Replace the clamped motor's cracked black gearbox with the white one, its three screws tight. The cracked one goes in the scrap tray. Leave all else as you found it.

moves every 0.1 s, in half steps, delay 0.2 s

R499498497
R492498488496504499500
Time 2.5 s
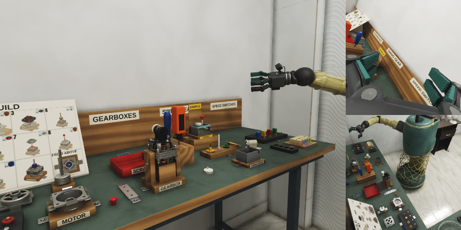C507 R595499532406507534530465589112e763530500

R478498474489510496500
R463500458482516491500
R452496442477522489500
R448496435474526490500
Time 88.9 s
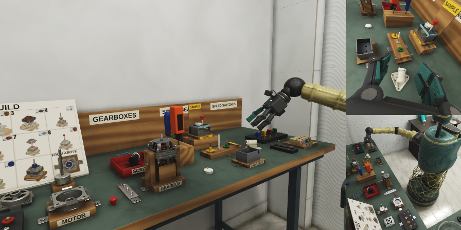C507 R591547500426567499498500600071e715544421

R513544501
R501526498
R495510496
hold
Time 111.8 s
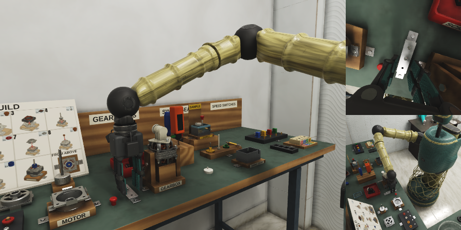C507 R464567403500600500584500554034e564465451

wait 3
R500510500500500500484
R500518500
R500516500
R498508499
hold
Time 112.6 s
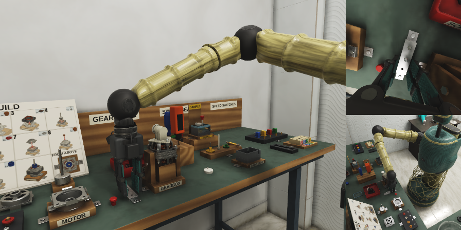C507 R464569403500600500584500554020e564466451

R501502498500500500482
hold
hold
R500500500
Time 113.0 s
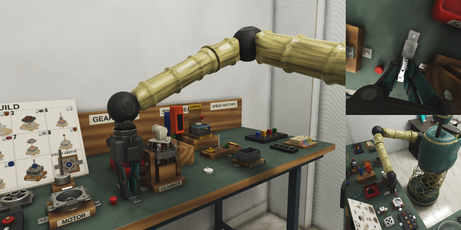C507 R464571403500600500584500554008e563467451

R500498500
R500486500
R500472500
R500456500
R500444500500502500500
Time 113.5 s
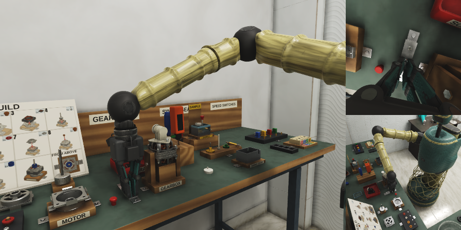C507 R464569403500600500584500554008e564466451

R500424500500508500500e519468496
R501412503500520500500
R502414505500538500500
R502424505498556499500
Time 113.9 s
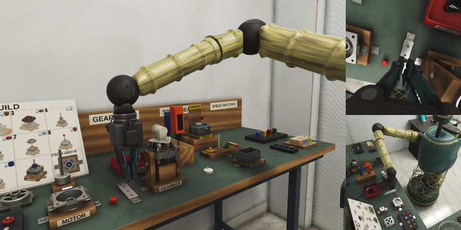C507 R464557403500600500586500551008e567461451

R503428508501566498500
R505430510501568498500
R508436512500570500500
R515450517500570500500
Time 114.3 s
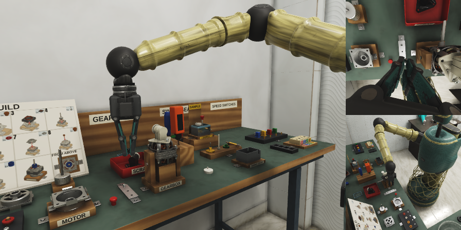C507 R465539404500600500599500515008e572449447

R524468522500566500500e531468491
R529484524501560498500
R527494524501552498500
R522500519500544500500
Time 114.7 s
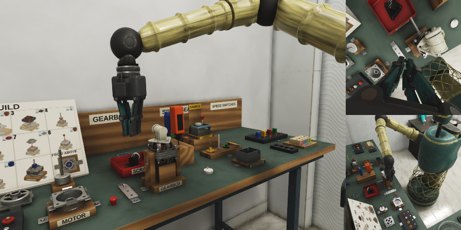C507 R468528408500600500593500463008e578439444

R516512513500530500500
R510524508500518500500
R505524504
R502518501500502500500
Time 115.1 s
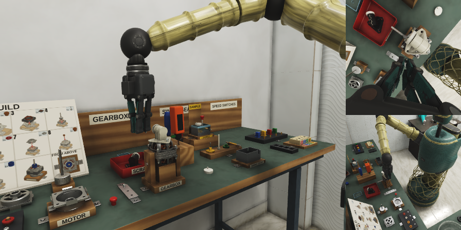C507 R473529412500600500576500435008e583435443

R500510500
hold
hold
hold
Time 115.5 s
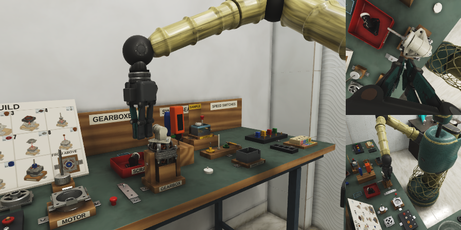C507 R474533413500600500573500432008e583436444

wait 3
R507500505
R511500511
R509500510
R504502506
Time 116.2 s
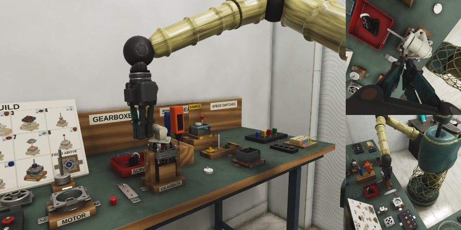C507 R475533414500600500573500432008e584436444

R500504500
R501506498
R500508500
R500506500
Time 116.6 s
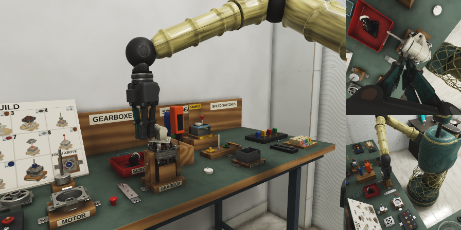C507 R475534415500600500573500432008e585437445

R499504497
R500502496
R501502498
R502502501
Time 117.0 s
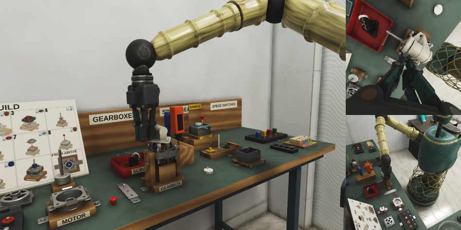C507 R475535415500600500573500432008e585437445

R501502503
R497502503
R496502500
R497502497
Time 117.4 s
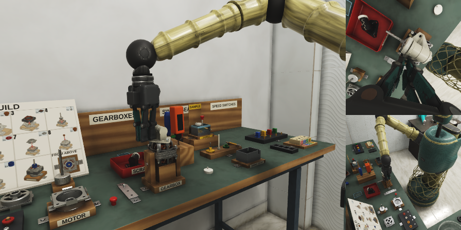C507 R476535415500600500573500432008e585437445

R500502496
R501502496
hold
R498502499
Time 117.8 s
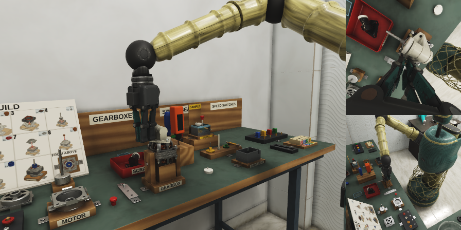C507 R476536415500600500573500432008e584437445

hold
hold
hold
R500500500
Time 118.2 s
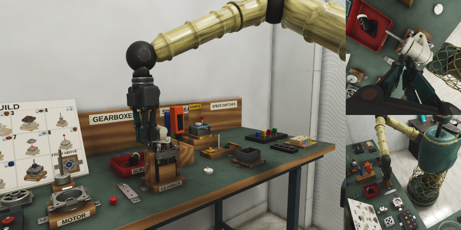C507 R476536415500600500573500432008e584437445

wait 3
R501500498500500500510
hold
hold
R498502499
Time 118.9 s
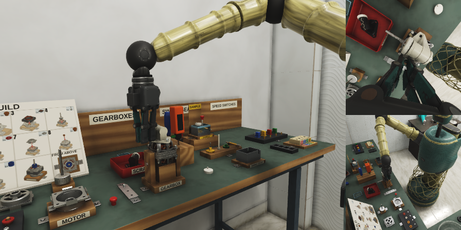C507 R476536415500600500573500432016e584437445

R498494499
R498480499
R498464499500498500500
R494458498500494500500
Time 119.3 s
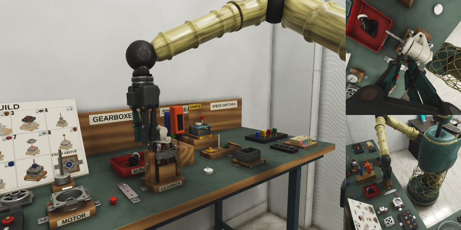C507 R476535415500600500573500432018e584437445

R485466494500484500500
R473484487500470500500
R463502484500456500500
R454510480500442500500
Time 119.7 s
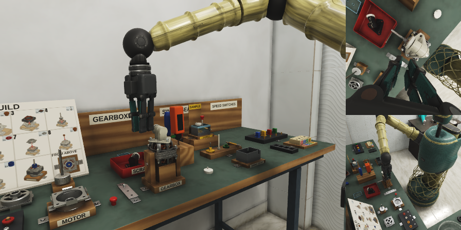C507 R473527414500600500579500439018e585435443

R454518480500434500500
R465534484500432500500
R476552491499430502500e470554521
R486566497499430502500e477562525
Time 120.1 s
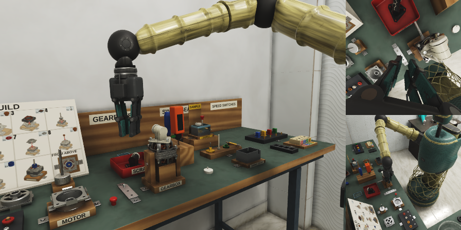C507 R464530410501600500598499480018e576441444

R489570500500432500500e480560524
R492568499500436500500
R493570497499446502500
R496576499499464502500
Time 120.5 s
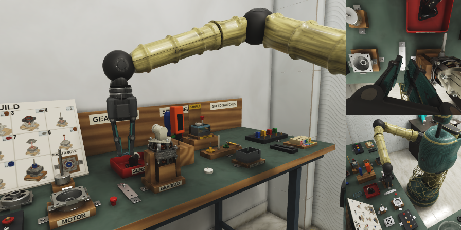C507 R461545409501600500595499532018e569453448

R498576499500480500500
R498566499
R500550500502500501516
R500530500501500503500
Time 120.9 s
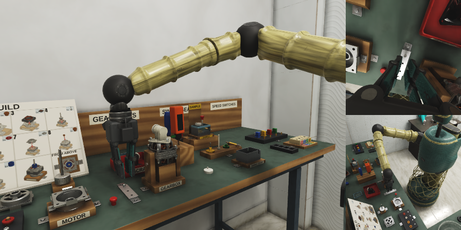C507 R460561409501600500584499554018e565463451

R501518498
hold
hold
hold
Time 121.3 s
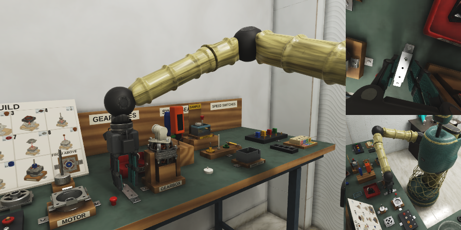C507 R460568409500600500584500554034e563467452

hold
hold
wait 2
R500510500500500500484
R500518500
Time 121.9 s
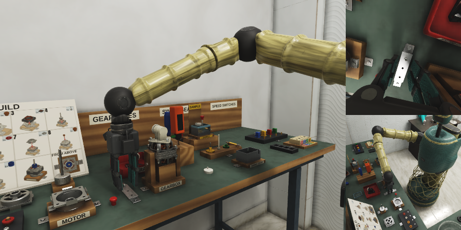C507 R460567409500600500584500554034e563467452

R501516498
R501508498
R501504498
R500502500500500500482
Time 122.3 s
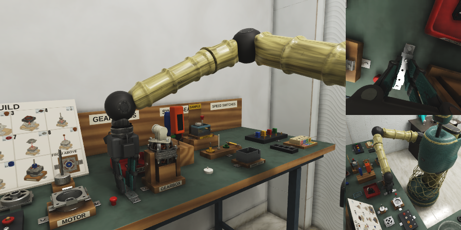C507 R460570409500600500584500554018e563468452

hold
hold
hold
R500498500
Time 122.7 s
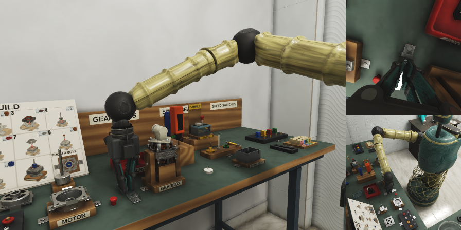C507 R460571409500600500584500554008e563469452

R500486500
R500470500
R501450498
R500432500
R500408500501498498500e519464495
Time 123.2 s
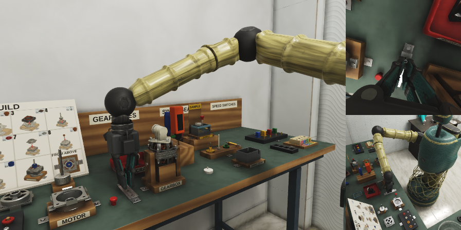C507 R460566409500600500584500554008e564467452

R501388503501494498500
R507380505498482499500
R512376507498470499500
R523388513500458500500
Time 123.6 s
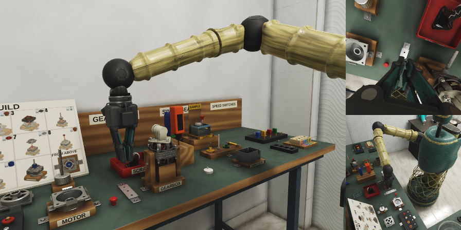C507 R460545409500600500582500557008e568459450

R533404519500446500500
R549440528500436500500
R563474537501430498500e567522531
R572494541499426497500
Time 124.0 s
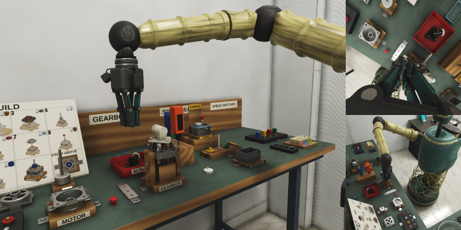C507 R466521413499600500557500582008e578451451

R576500542499424497500
R576500541500424500500
R573500539500426500500
R567500537501434498500
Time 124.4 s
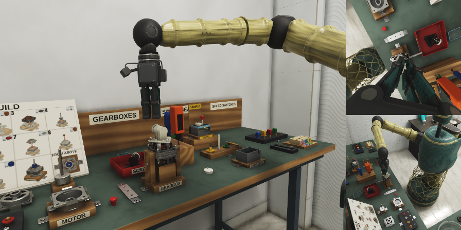C507 R482520422500600500503500600008e594456458

R557504531501442498500e560530517
R543518523500454500500e545534516
R528534515498466499500
R510546506499482497500
